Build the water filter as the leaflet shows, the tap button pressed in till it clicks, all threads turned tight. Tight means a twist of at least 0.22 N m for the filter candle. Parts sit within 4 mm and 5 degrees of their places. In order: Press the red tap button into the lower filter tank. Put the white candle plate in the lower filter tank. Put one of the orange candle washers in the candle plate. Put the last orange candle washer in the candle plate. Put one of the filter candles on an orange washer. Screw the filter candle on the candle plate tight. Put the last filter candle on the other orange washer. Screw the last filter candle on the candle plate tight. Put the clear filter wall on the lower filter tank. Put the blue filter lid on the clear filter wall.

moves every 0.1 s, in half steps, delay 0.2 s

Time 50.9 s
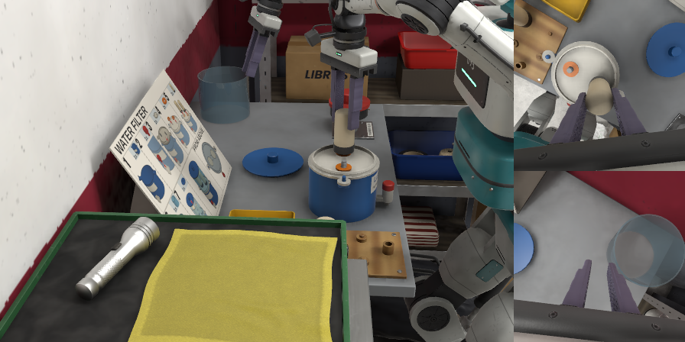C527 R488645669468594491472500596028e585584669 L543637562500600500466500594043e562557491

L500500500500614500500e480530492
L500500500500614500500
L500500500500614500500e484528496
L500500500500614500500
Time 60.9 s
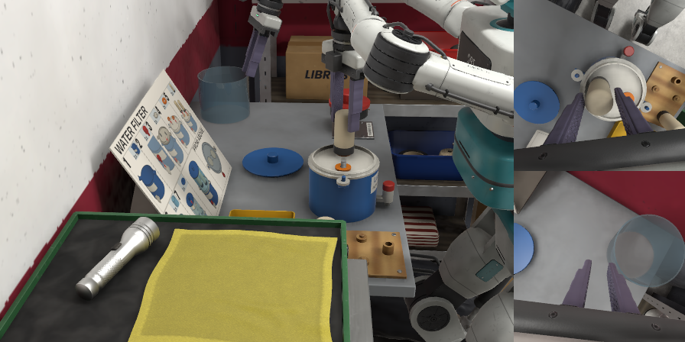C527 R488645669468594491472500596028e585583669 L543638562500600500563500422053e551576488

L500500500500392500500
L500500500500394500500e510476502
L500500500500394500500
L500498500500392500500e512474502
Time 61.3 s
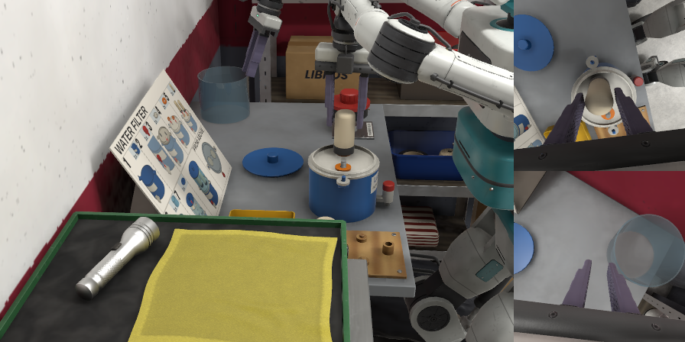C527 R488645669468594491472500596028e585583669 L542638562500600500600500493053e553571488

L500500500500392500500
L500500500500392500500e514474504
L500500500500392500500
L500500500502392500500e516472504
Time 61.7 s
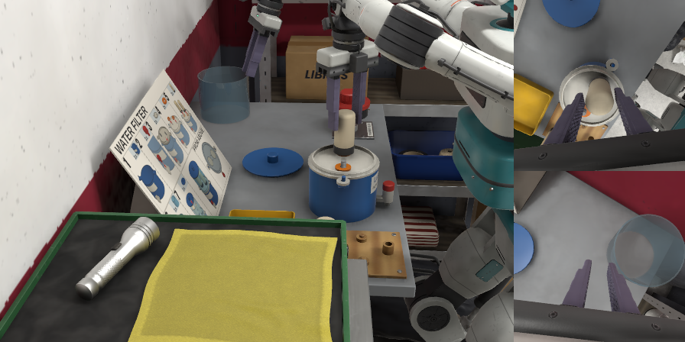C527 R488645669468594491472500596028e585583669 L542638562500600500572501569053e556565489

L502500500502392500500
L502500500500392500500e518472508
L500500500500394498500
L500498502500394500500e522472510
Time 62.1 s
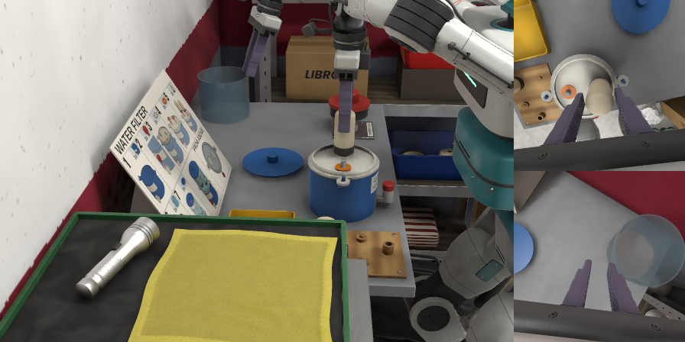C527 R488645669468594491472500596028e585583669 L543638562499600500498500600053e560559490

L500500500500392500500
L500500500500392500500e526470513
L500500500502398500500
L500498500502422500500
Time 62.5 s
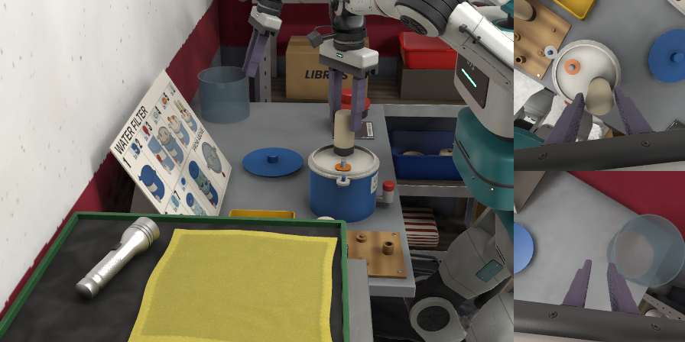C527 R488645669468594491472500596028e585584669 L543638562500600500425500567053e565553493

L500500500500452500485e514486510
L498500500500478500500
L500500500500494500500
hold
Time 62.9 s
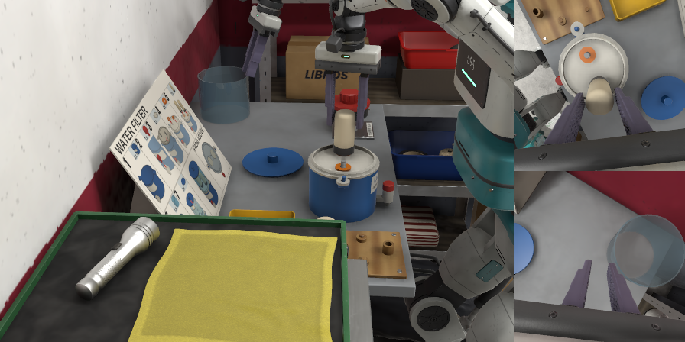C527 R488645669468594491472500596028e585584669 L543638562500600500405500531053e568550494

L500500500500500500500
hold
L500500500500506500500
L500500500500534500500
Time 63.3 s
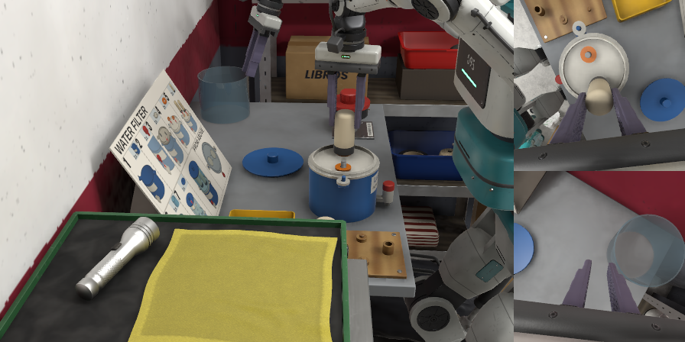C527 R488645669468594491472500596028e585584669 L543638562500600500405500530043e568550494

L500502500500566500500
L500502500500592500500e478522488
L500502500500608500500
L500502500500614500500
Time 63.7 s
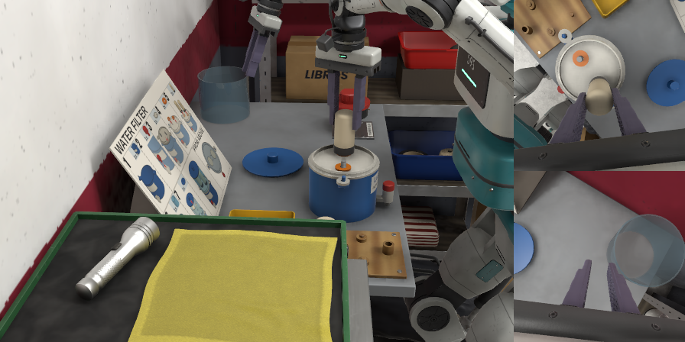C527 R488645669468594491472500596028e585583669 L543638562500600500428500569043e564553492

L500504500500614500500e478530490
L500504500500614500500
L500504500500614500500
L500504500500614500500e482530494
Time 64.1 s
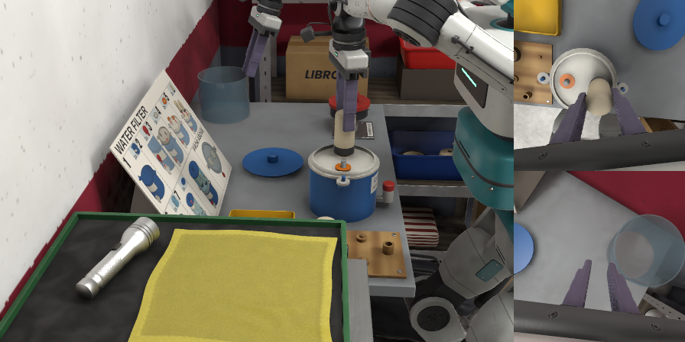C527 R488645669468594491472500596028e585583669 L543638562500600500506500600043e559560490

L500504500500614500500
L500506500500614500500e486526496
L500506500500614500500
L500506500500614500500
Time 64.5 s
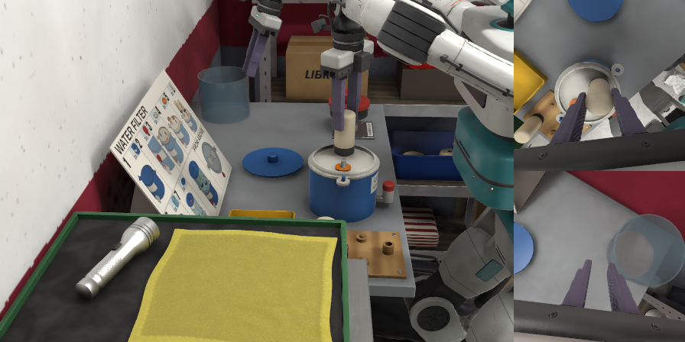C527 R488645669468594491472500596028e585583669 L543638562500600500581500559043e555567488

L500506500500614500500e488526496
L500508500500614500500
L500508500500616500500e490526496
L500508500500616500500e492522496
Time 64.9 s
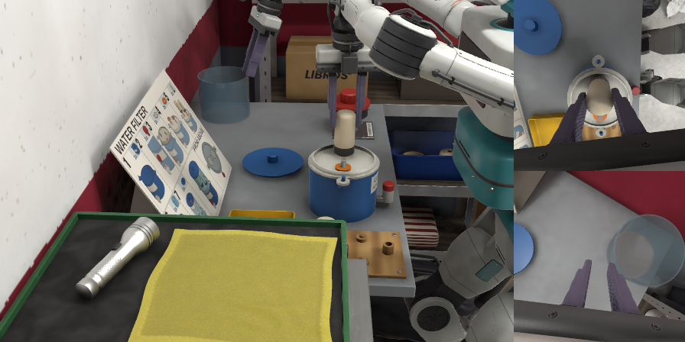C527 R488645669467594491472500596028e585583669 L543638562500600500597500476043e553573488

L500508500500614500500e492522498
L500510500500614500500e492524498
L500510500500614500500e492526498
L500510500500614500500e492526498
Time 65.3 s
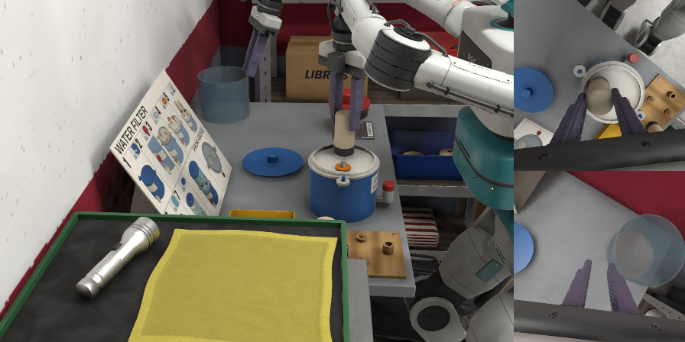C527 R488645669468594491472500596028e585583669 L543638562500600500544500410043e551577488

L500510500500610500500e494520498
L500510500500584500500e496516498
L500510500500552500500e496514500
L500510500500526500500e498508498
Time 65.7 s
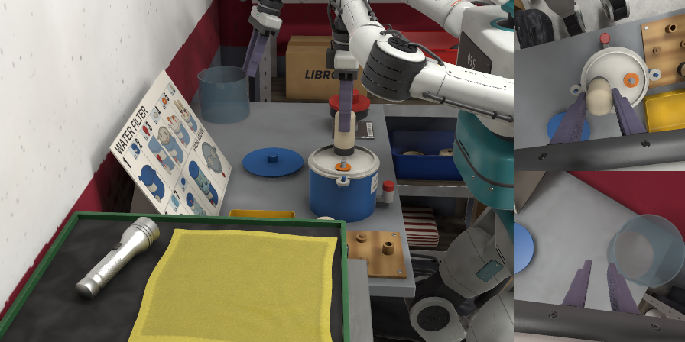C527 R488645669467594491472500596028e585584669 L543638562500600500469500405043e550581488

hold
hold
hold
L500504500
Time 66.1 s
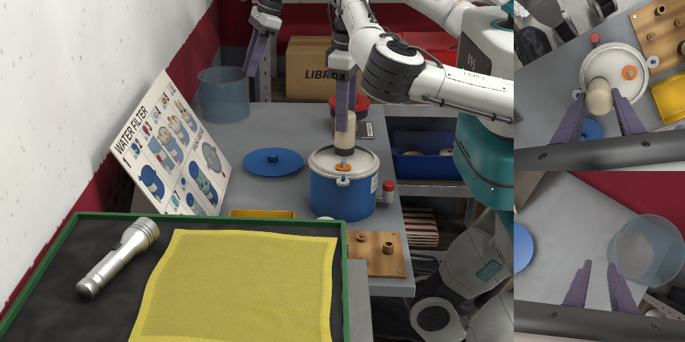C527 R488645669467594491472500596028e585584669 L543638562500600500459500409043e550581488

L500500500500502500510
hold
hold
hold
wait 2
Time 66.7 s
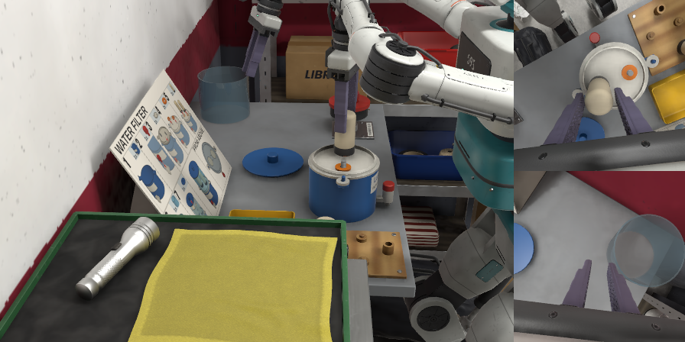C527 R488645669468594491472500596028e585584669 L543638562499600500458500409053e550581488

L500480500
L500458498
L500434496500496500500
L498422490500488500509e514456502
L493428472500464500500e522440480
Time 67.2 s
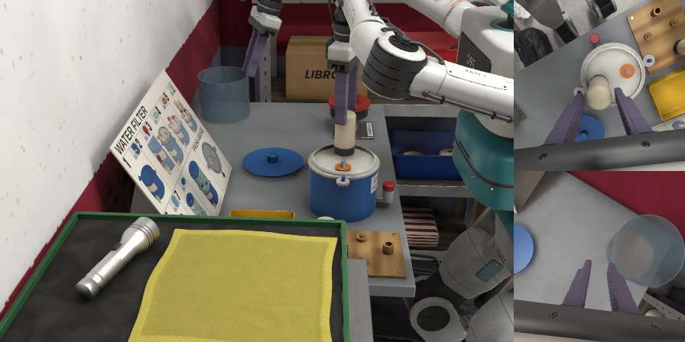C527 R488645669468594491472500596028e585584669 L543630562500600500459500409053e551578488

L487446452500438498500e525444458
L485478440500424498500e517468446
L483506436500420500500e509490440
L483524436500420500500e507500440
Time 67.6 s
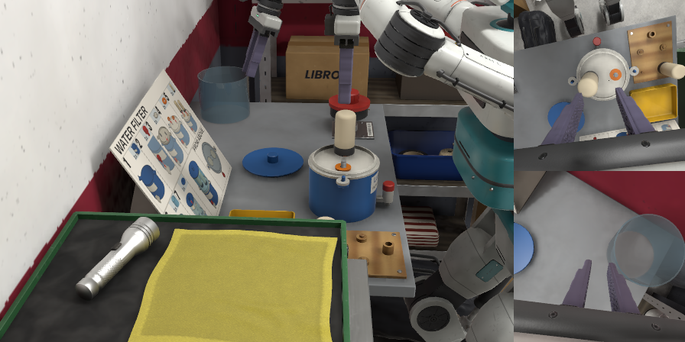C527 R488645669468594491472500596028e585584669 L540618553500600500499500400062e555567481

L483532436498420500500e509504440
L485538438498420500500e511506442
L485542438500418500500e513508442
L483542436500418500500e515508444
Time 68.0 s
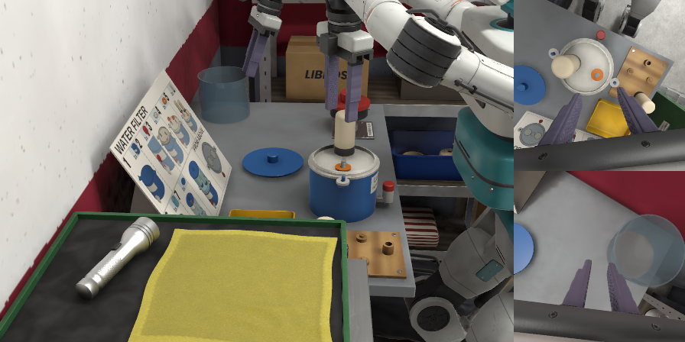C527 R488645669468594490472500596028e585584669 L537625538500600500557500418062e558568467

L483542436500420498500e515510446
L483542438500420498500e513520448
L483544438500420500500
L485544436498420500500
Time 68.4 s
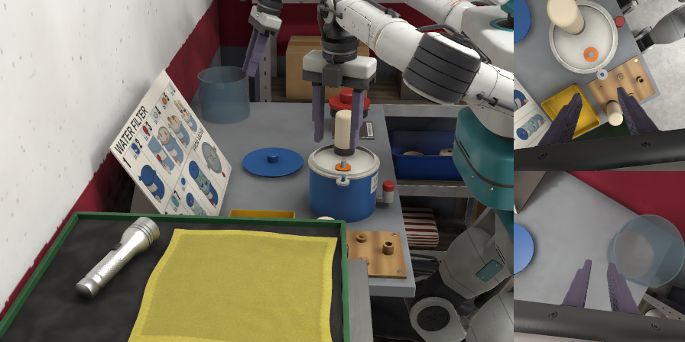C527 R488645669467594490472500596028e585583669 L533634524500600501595500467062e561571454

L485542438498418500500
L483542438500418500500
L483542438500422500500e523512460
L487536444500430500500e521508466
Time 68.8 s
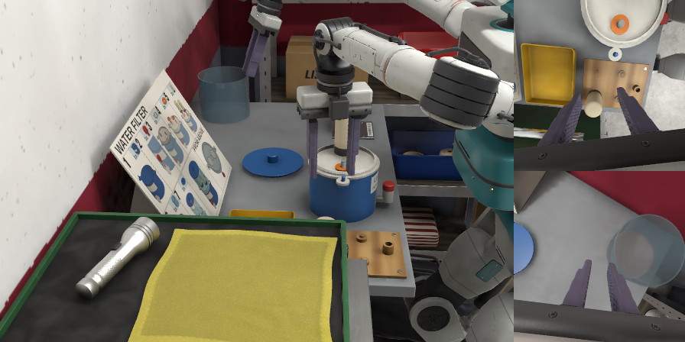C527 R488645669468594490472500596028e585584669 L529644510500600500596500529062e565575444

L489530454500440500500e517510472
L491524466500456500500
L494514478500472500500
L498506490498486500500
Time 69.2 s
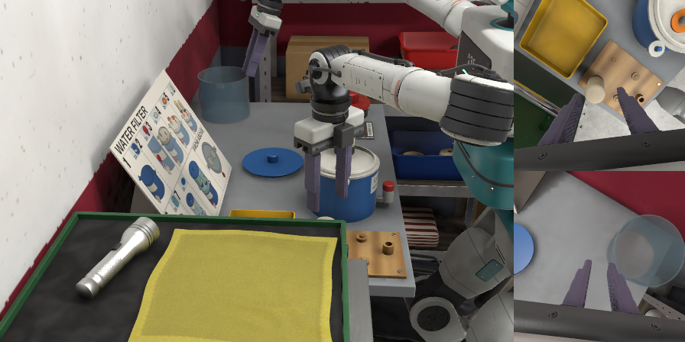C527 R488645669468594491472500596028e585583669 L527651500500600501573500568062e569578437

hold
hold
hold
L498516498
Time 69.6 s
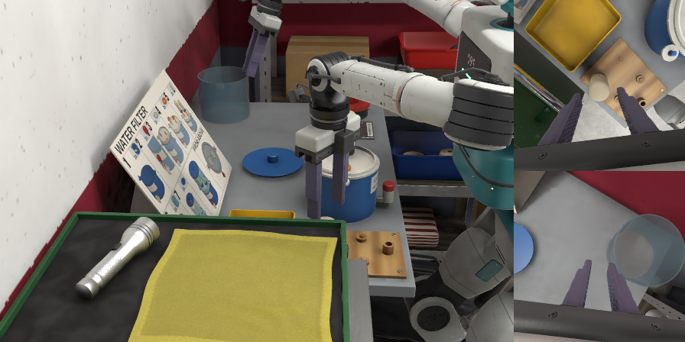C527 R488645669468594491472500596028e585583669 L527652498500600500568500573062e569578437

L498536498
L500548498
L500550500
L500542500
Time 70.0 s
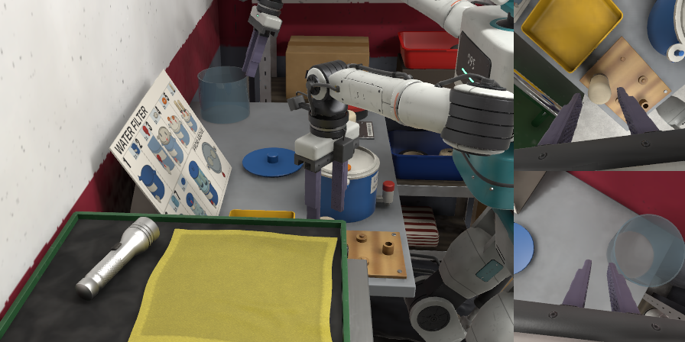C527 R488645669468594491472500596028e585583669 L526659498500600500569500573062e568581437

L500532500e496504504
L500516500e500500500
hold
L500500500
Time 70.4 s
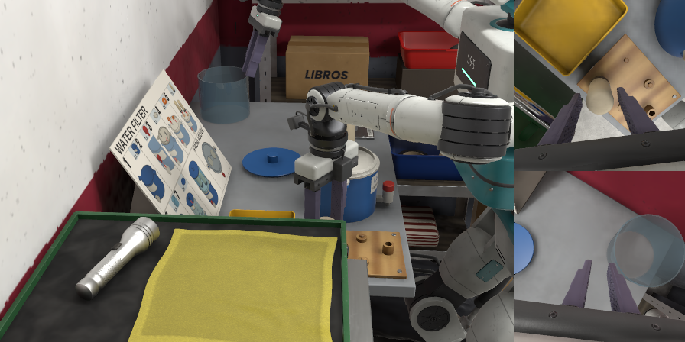C527 R488645669468594491472500596028e585583669 L526666498500600500569500573062e567583437

L500500500500500500476
hold
hold
hold
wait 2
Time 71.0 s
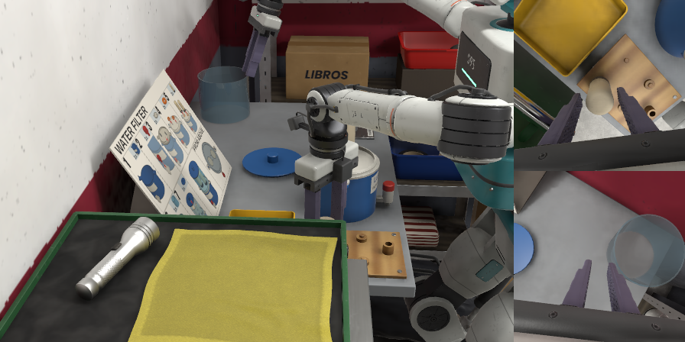C527 R488645669468594491472500596028e585583669 L526666498500600500569500573047e567583437

hold
hold
L500480500
L500456502500498500500
L502430508500492500500
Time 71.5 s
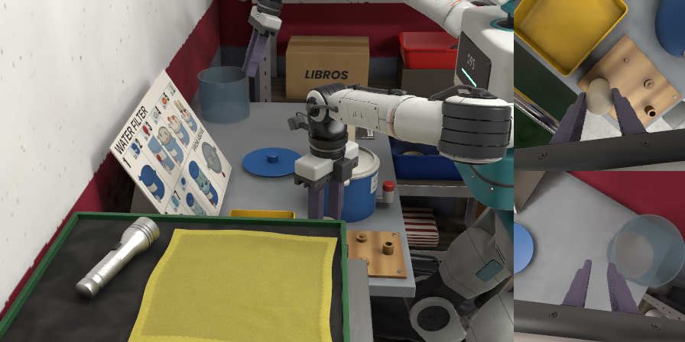C527 R488645669468594491472500596028e585583669 L526664498500600500569500573043e568583437

L506412516500484500500
L511408534500466500500e502450524
L517414554500448500500e495442540
L521428570500432500500e491446552
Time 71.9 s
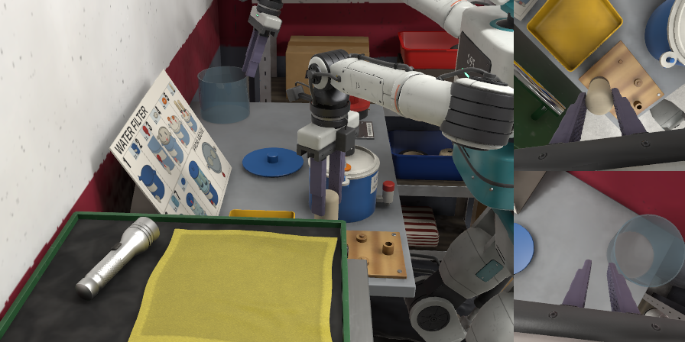C527 R488645669468594491472500596028e585583669 L528646502500600500557500582043e569575439

L522442580500422500500e489450560
L524458584502418500500e489452564
L526468587502416500500e493454566
L526476585502414500500e497456570
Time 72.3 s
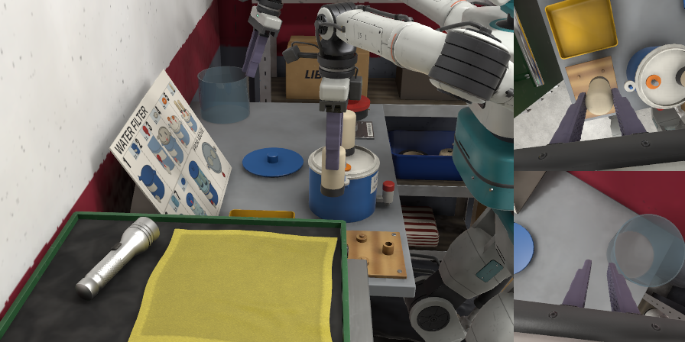C527 R488645669468594491472500596028e585583669 L533633519499600499504501600043e566563452

L524482582502416500500e501460572
L523490576502424500500e503466568
L519498566502434500500e503474560
L513510546502454500500
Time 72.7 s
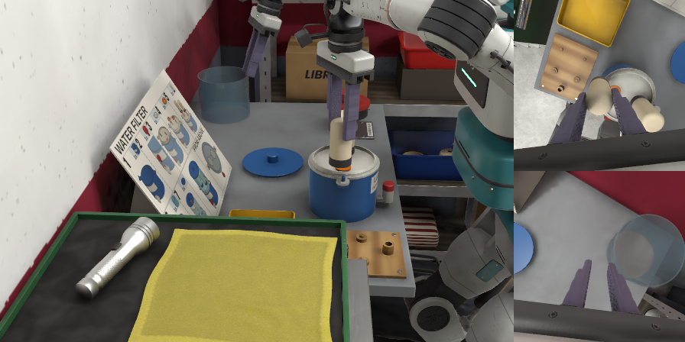C527 R488645669468594491472500596028e585584669 L538629537500600500445500583043e566554468

L507516526500474500500
L504512510500488500500
hold
hold
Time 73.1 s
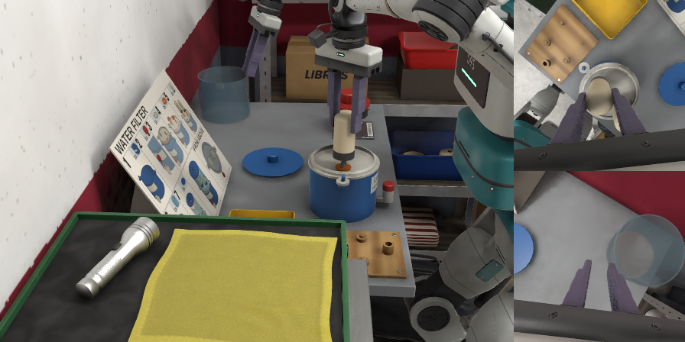C527 R488645669468594491472500596028e585583669 L540632545500600500426500568043e566552475

hold
L502504500
L502508498
L500512498
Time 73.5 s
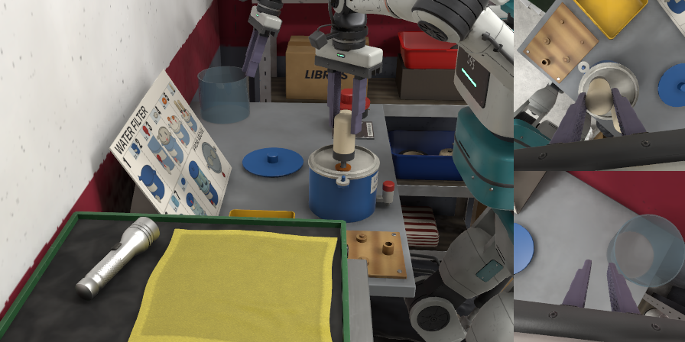C527 R488645669468594491472500596028e585583669 L540632544500600500426500568043e566552475

L500516500
L500518500
L500514500
L500508500
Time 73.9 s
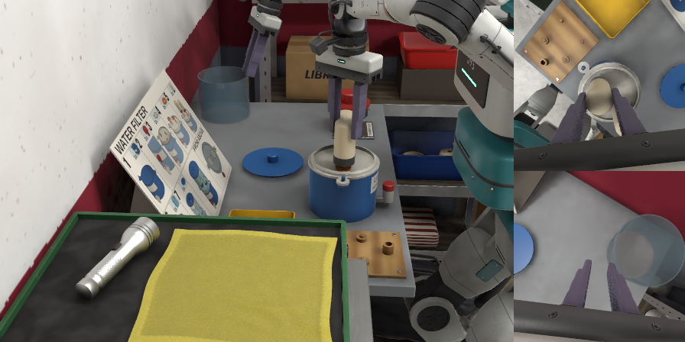C527 R488645669468594491472500596028e585583669 L540636544500600500426500568043e565554475

hold
hold
L500502500502532500500
L500502500502566500500e488518490
